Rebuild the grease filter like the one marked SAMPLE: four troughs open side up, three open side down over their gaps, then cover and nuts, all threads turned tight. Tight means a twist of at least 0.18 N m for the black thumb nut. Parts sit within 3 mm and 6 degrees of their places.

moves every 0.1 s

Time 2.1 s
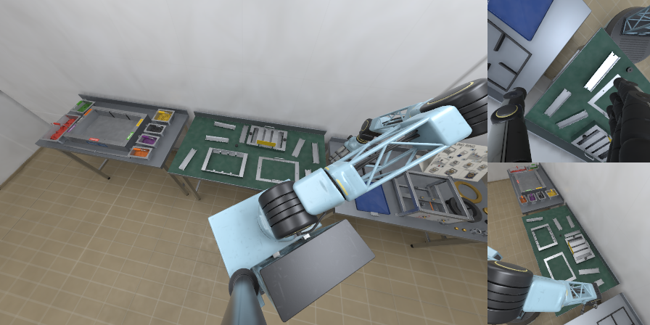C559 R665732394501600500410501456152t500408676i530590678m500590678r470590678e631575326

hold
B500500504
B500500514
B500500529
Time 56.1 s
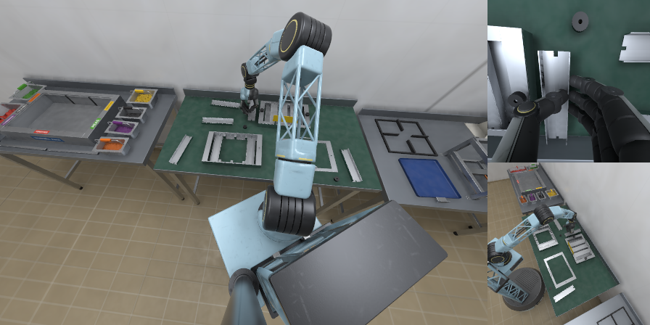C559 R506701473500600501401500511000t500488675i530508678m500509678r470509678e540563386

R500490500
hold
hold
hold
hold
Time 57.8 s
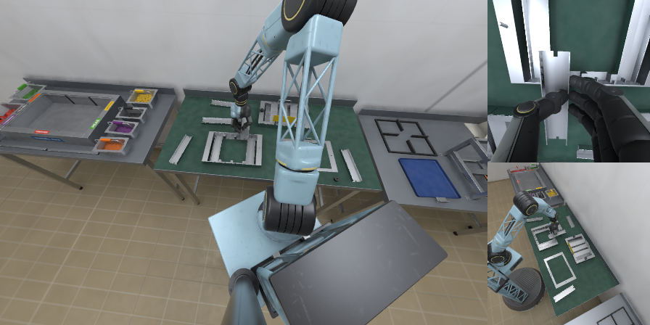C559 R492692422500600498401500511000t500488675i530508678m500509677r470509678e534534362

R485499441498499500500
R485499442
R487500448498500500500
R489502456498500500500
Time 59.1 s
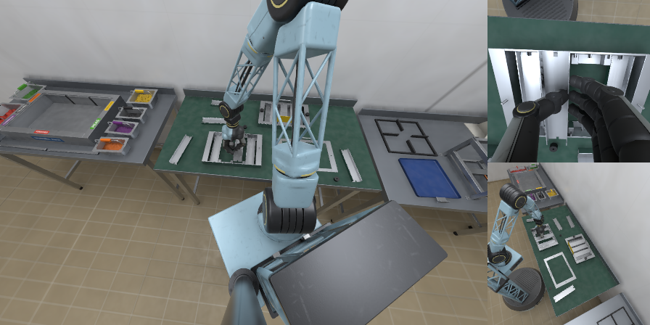C559 R483694388500600495401500510000t500488675i530508678m500509677r470509678e524525350

R501500500
hold
R501500500
R501500500
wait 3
R499502501
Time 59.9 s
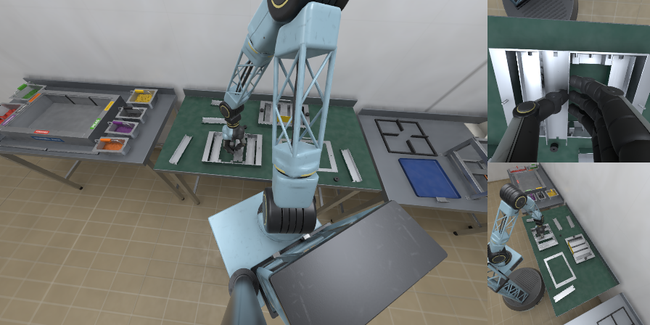C559 R483694388500600495401500510000t500488675i530508678m500509677r470509678e524525351

R499505502
R499507502
R500507501
R500506502499500500500
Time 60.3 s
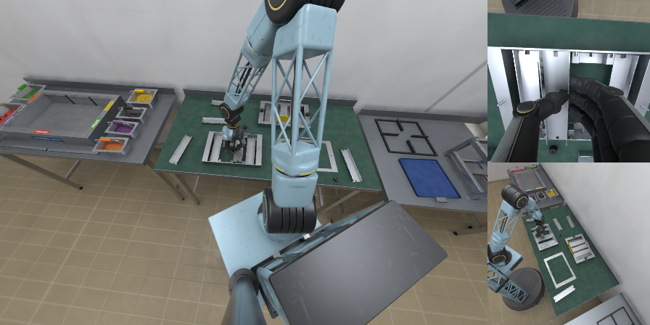C559 R483697388500600495401501510000t500488675i530508678m500509677r470509678e523526353

R500505504
R500504504501500500500
R500505501503500500500t500509496r500495498
R500507500503500500500
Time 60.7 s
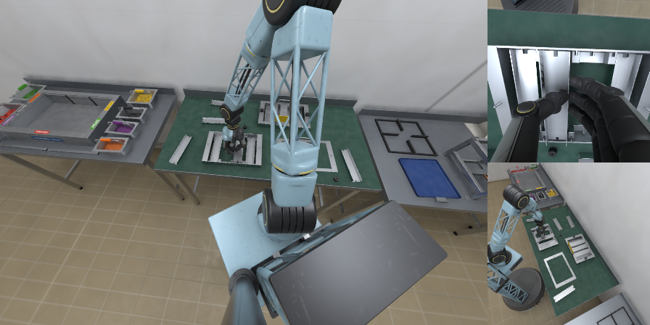C559 R483699389500600496401500510000t500488675i530508678m500509677r470509677e522527355

R500509499503500499500
R500509499
R500509499502500500500
R501510499
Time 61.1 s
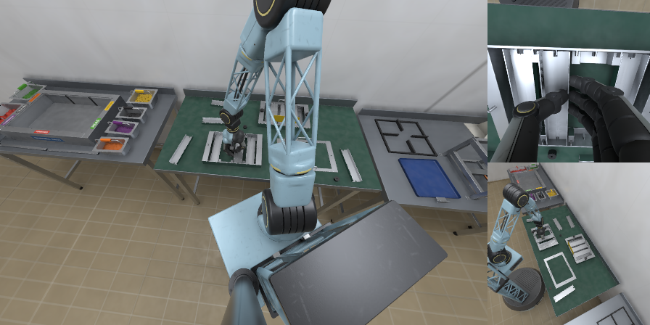C559 R483703389500600499401501510000t500488675i530508678m500509677r470509678e518529356

R501510499
R500509500
R501507500
R501504500
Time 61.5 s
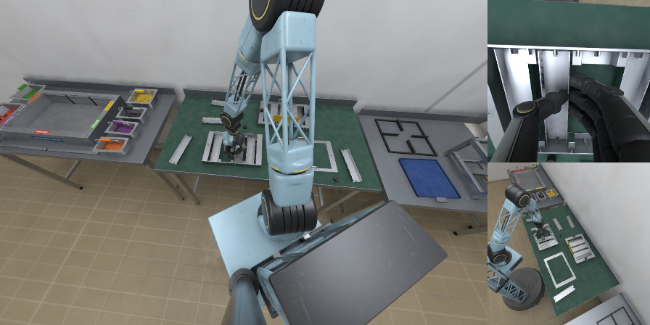C559 R483706389500600499401500510000t500488675i530508678m500509677r470509678e516531358

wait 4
Rt500505498i500496499m500497499r500498499
Rt500500501i500499500m500499500r500499500
Rt500499500i500501500m500501500r500501500
hold
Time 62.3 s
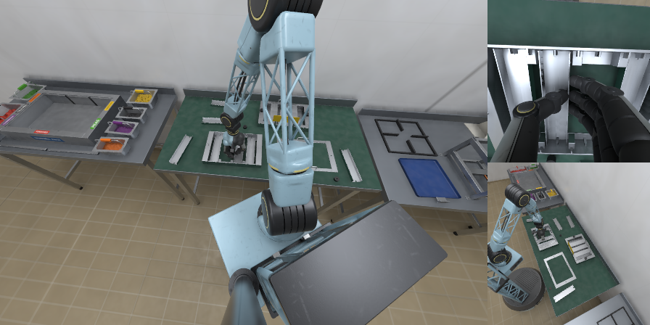C559 R483707389500600499401500510000t500487675i530509678m500510678r470511678e515531358

Rt500499500i500501500m500501500r500501500
Rt500498500m500501500r500501500
R500500500t500494500i500505499m500506499r500505499
Rt500489500i500511499m500510500r500509500
R499500500t500488500m500508500r500507500
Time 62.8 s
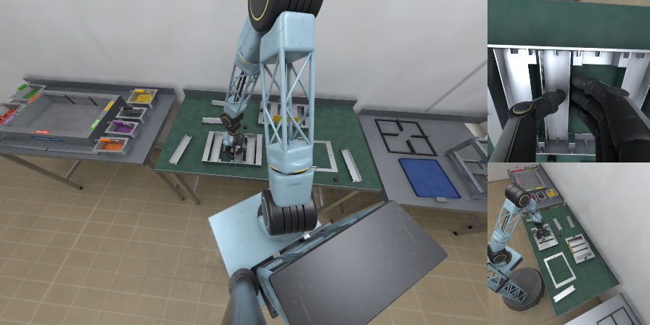C559 R483707389500600499401500510013t500481675i530516677m500517677r470517677e515531358

Rt500489501i500506501m500504501
Rt500492501
hold
Rt500497501i500499500
Rt500499501
Rt500500501
Rt500501501
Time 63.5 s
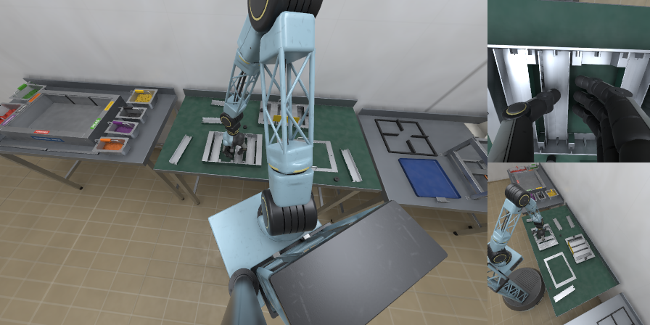C559 R483706389500600499401501510023t500473676i530520678m500519678r470519678e515531358

R501501500t500502501
hold
Rt500503500
hold
R500501500500500500500t500503500
hold
R499498500t500503500
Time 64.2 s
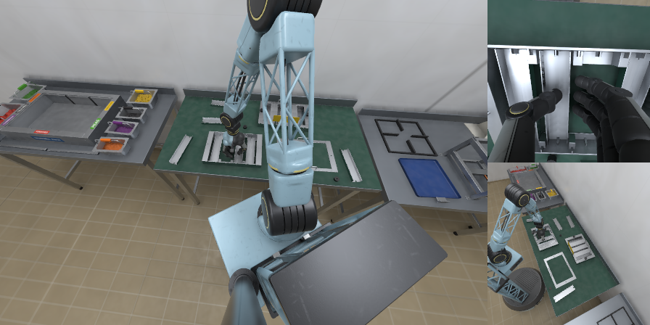C559 R483706389501600499401501510020t500476677i530520678m500519678r470519678e515531358

R499495500
R500489500
R501482500
R500478506500498500500
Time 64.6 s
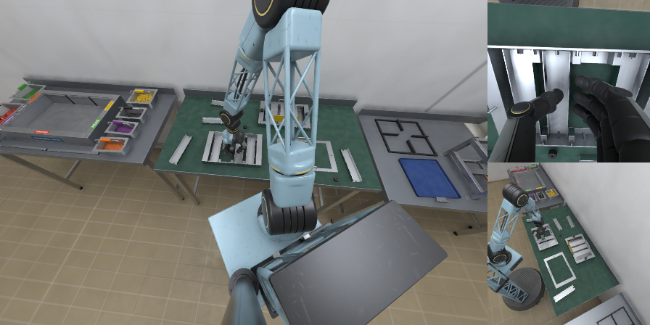C559 R483701389501600499401501510018t500478676i530520678m500519678r470519678e517528355

R498479516500493500500
R496485529500488500500
R495491540500483500500
R495495545500481500500
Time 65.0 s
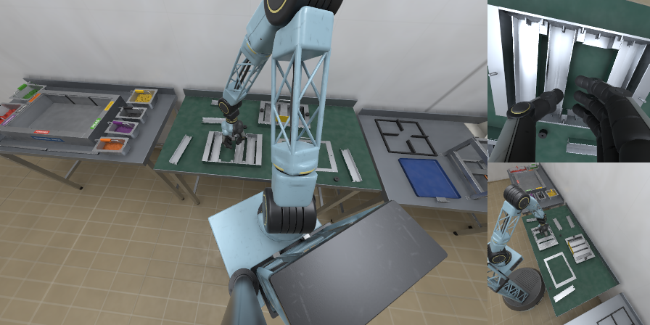C559 R482695401501600500400501492018t500478676i530520678m500519678r470519678e523528355

R494498548500480501500
R494499548500479501500e519523527
R494500548500479500500e518524527
R495500548501479500500e514524525
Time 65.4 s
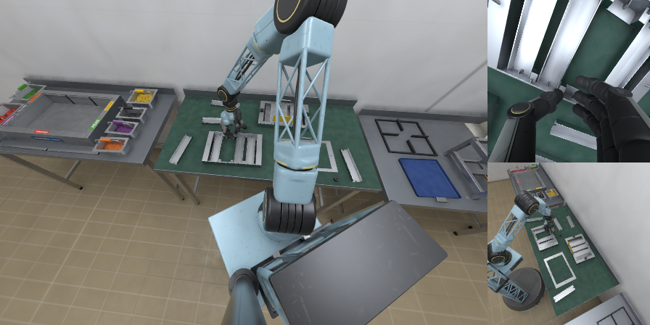C559 R480695418501600499406501467018t500478676i530520678m500519678r470519678e531537365

R494500548501480501500
R494500548501480501500
R495500548501480500500
R494500548501479500500
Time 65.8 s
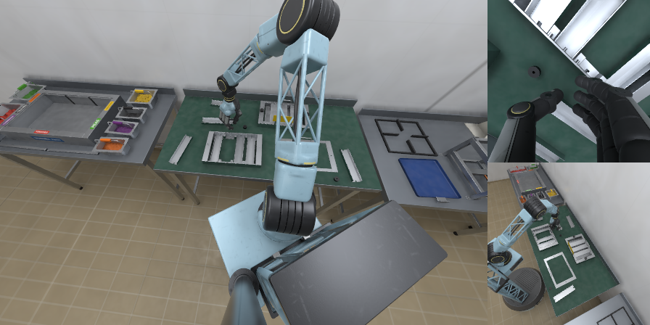C559 R478695439501600500421501439018t500478676i530520678m500519678r470519678e535547375

R494500548501479500500
R494500548500480501500
R495500548501480501500
R494500548501480501500
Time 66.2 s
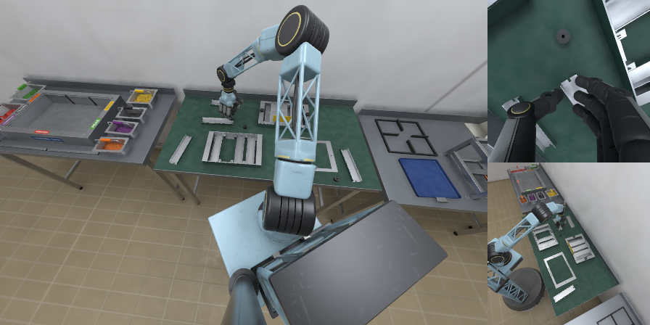C559 R476695459500600500441500419018t500478676i530520678m500519678r470519678e537560384

R494500548501480500500
R494500548501480500500
R494500547501479500500
R495500544501481501500
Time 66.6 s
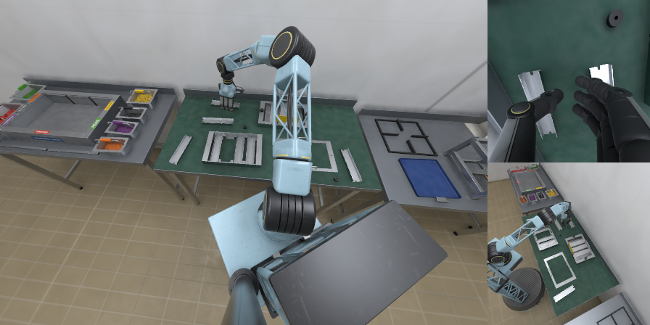C559 R474695475501600499463500407018t500478676i530520678m500519678r470519678e535574393

R495501540501483501500
R496502532501487500500
R496503524501492500500e490523509
R497504517e494517506
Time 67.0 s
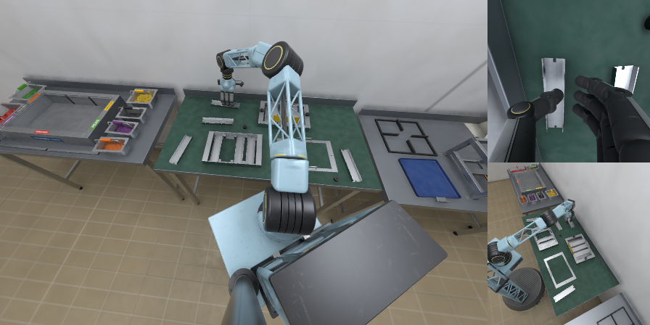C559 R472696489500600499481499402018t500478676i530520678m500519678r470519678e531586398

R499504511501499500500e497511503
R500503506
hold
hold
R500500500
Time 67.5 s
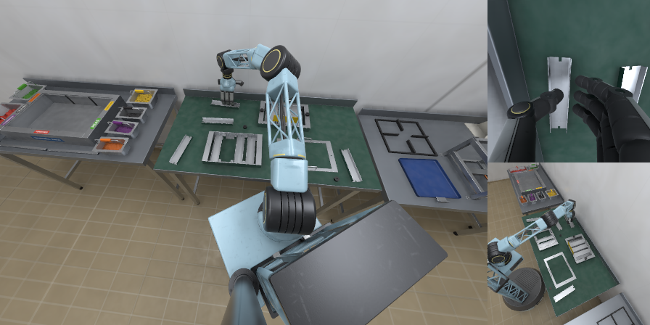C559 R472697492500600500482500402018t500478676i530520678m500519678r470519678e530590399

hold
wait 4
R499500500
R499499500
hold
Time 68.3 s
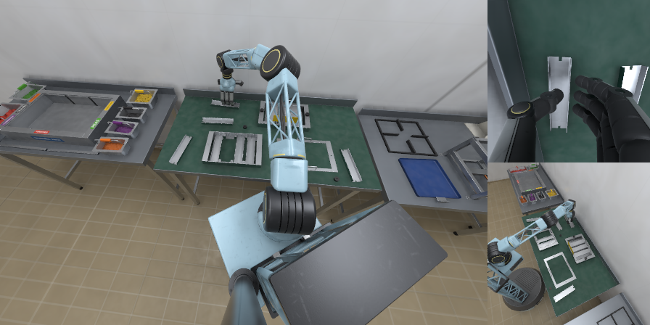C559 R472697492500600500482500402018t500478676i530520678m500519678r470519678e530590399

hold
hold
R496510500
R492519499
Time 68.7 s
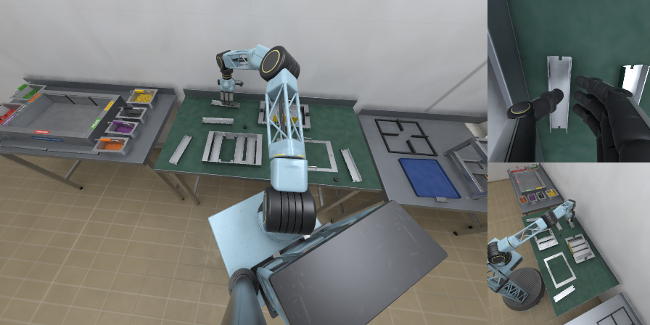C559 R471699492500600500482500402018t500478676i530520678m500519678r470519678e529590400

R491525499
R494521500
R497515501
R498511501
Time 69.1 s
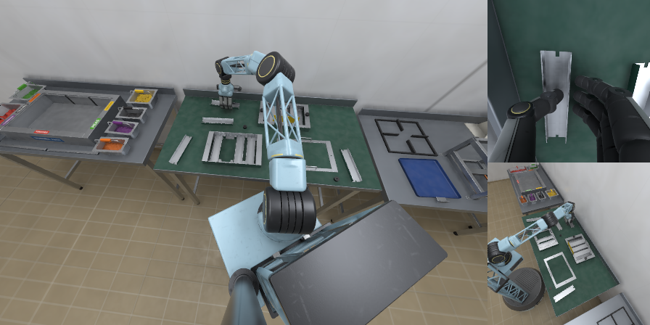C559 R469707492500600500482500402018t500478676i530520678m500519678r470519678e526595401

R499506500
hold
R499502499
Rt500500499
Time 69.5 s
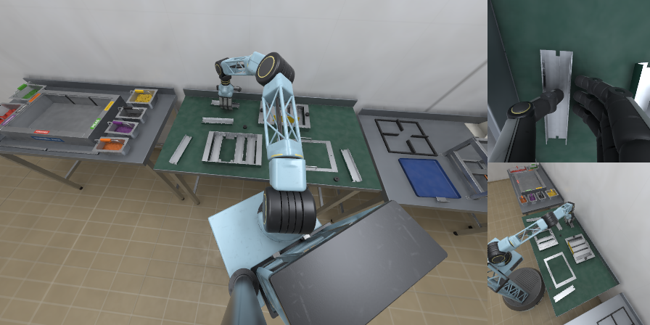C559 R468707492500600500482500402018t500479676i530520678m500519678r470519678e526596401

hold
Rt500501500i500499500m500499500
Rt500504501i500495500m500496500r500497501
R500500499i500494500m500495500r500496501
Rt500504500i500494500m500495500r500495500
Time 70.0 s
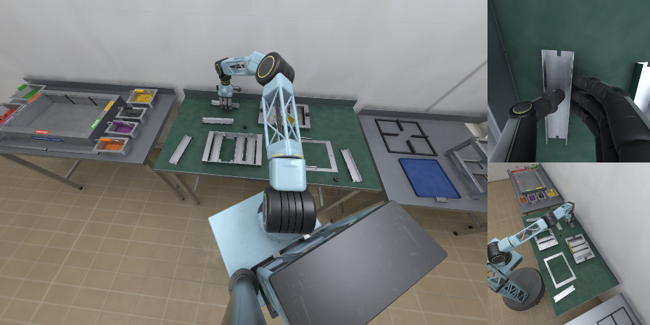C559 R468707492500600500482500402011t500481676i530515678m500516678r470517679e526596401

R501501500t500506500i500494500m500495500r500494500
Rt500506500i500494500m500495500r500494500
Rt500505500i500499500m500495500r500494500
Rt500501499i500497498m500499499r500498499
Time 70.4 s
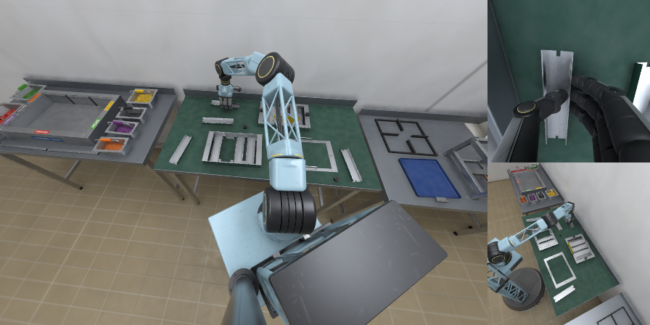C559 R468707492500600500482500402001t500487676i530512679m500511679r470511679e526596401

R501501500t500504498i500496498m500497498r500497498
Rt500508496i500494497m500496497r500496497
Rt500510496i500493498m500494498r500495498
Ri500494498
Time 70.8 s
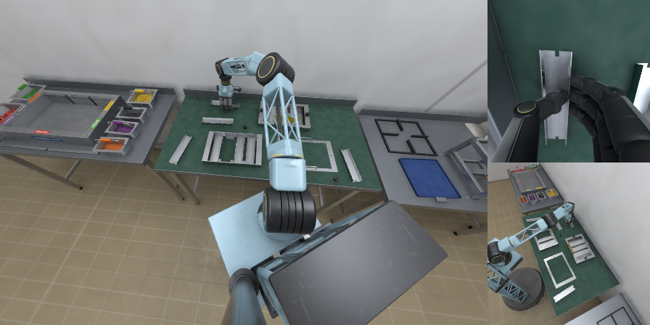C559 R469707492500600500482500402000t500489675i530510678m500510677r470510677e526596401

Rr500495498
Ri500494498
R500499500
R500497500
R499495500
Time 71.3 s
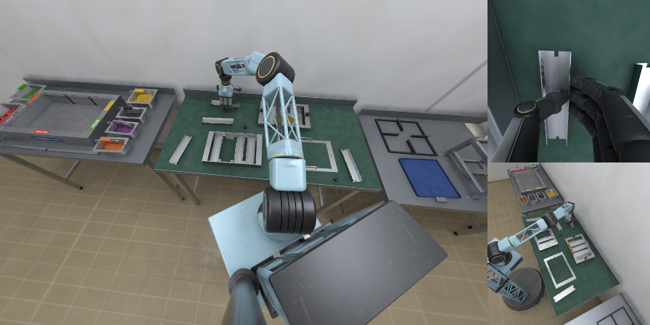C559 R469707492500600500482500402000t500489675i530509678m500510677r470510677e526596401

R499491499
R499487499
R500482500
R500479500
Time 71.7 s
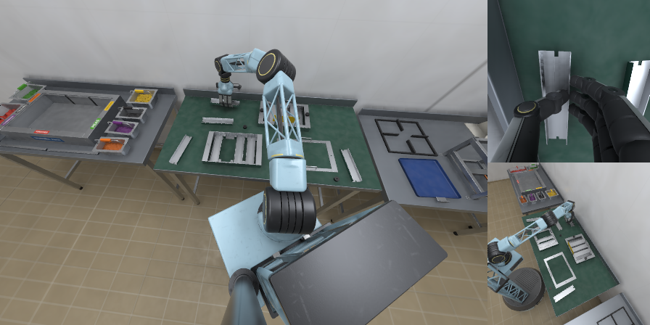C559 R468702492500600500482500402000t500489675i530509678m500510677r470510677e526593400

R500483500
R501492500
hold
hold
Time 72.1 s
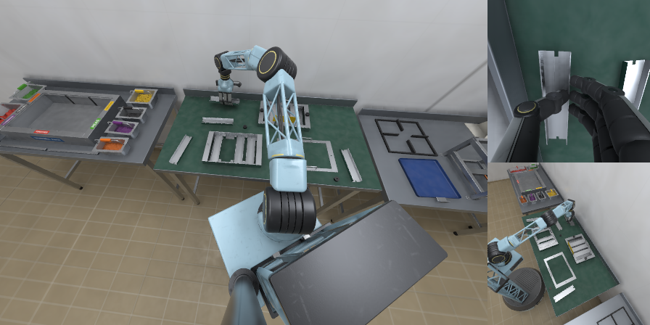C559 R469699492500600500482500402000t500489675i530509678m500510677r470510677e527591400

hold
R500494494500504500500
R500488488500507500500
R500482478499511500500e510475491
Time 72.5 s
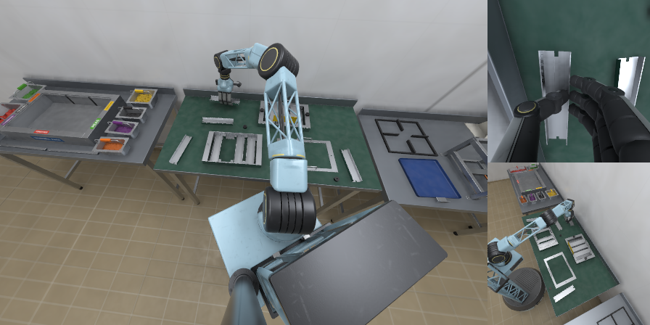C559 R469696489500600500476500403000t500489675i530509678m500510677r470510677e528588399

R499482470499514500500e512470489
R500486462498517500500
R499489457498519500500
R500494454497520500500
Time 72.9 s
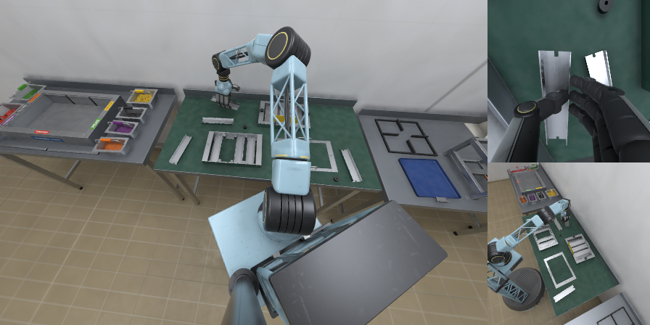C559 R468691474500600498453498411000t500489675i530509678m500510677r470510677e532574393

R500497454497520500500
R500499453497519501500
R499499453498519501500
R500499453497519501500
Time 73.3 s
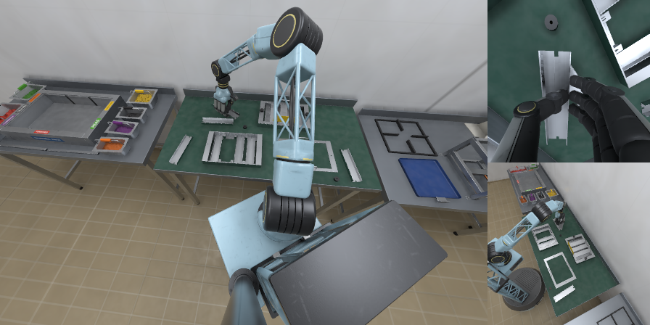C559 R468690458498600496434496425000t500489675i530509678m500510677r470510677e534561386

R500500454497519500500
R500500454497520501500e502475482
R499500453498520501500e502475481
R500499453498519501500
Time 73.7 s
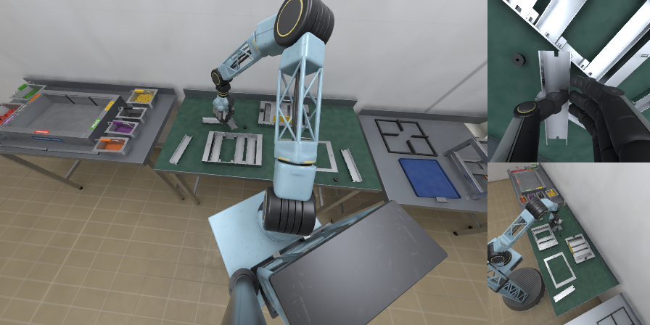C559 R467691439495600495416493446000t500489675i530509678m500510677r470510677e534550378

R500499454498519501500
R500500454498519501500
R500500454498519502500
R500500454498519502500
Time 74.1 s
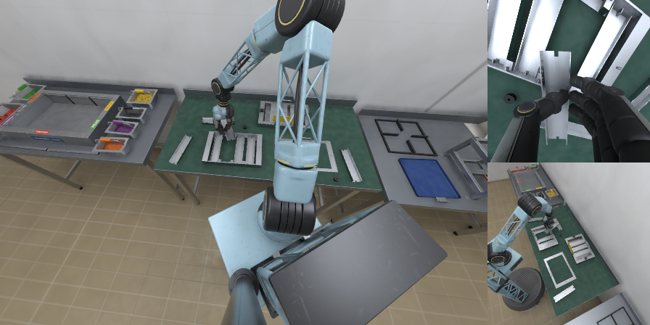C559 R467691418491599495404490473000t500489675i530509678m500510677r470510677e532540369

R500499454498519502500
R499500454498519501500
R499500455498518501500
R500501460499516501500
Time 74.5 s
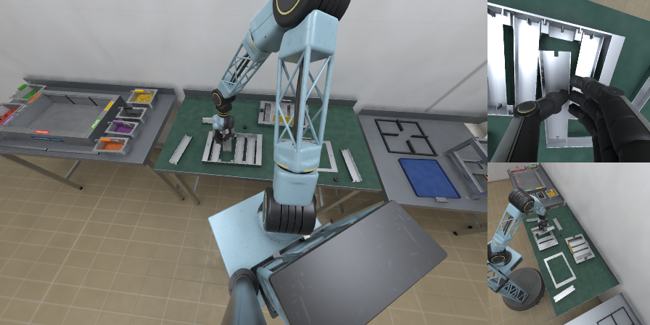C559 R466691400488599495401488499000t500489675i530509678m500510677r470510677e529531359

R501502467499513501500
R500503475499509501500
R500505482
R500504488500501500500
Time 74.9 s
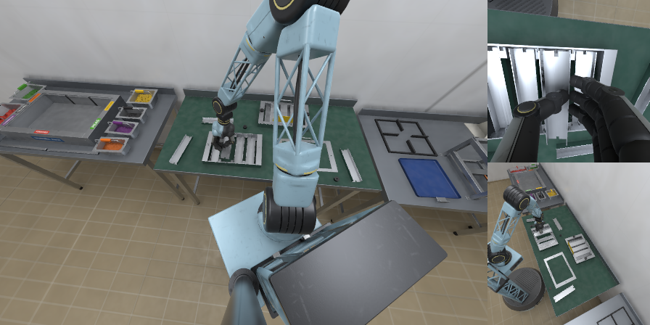C559 R466692391486599496401487510000t500489675i530509678m500510677r470510677e526527354

R500504492500500500500
hold
R499501499
hold
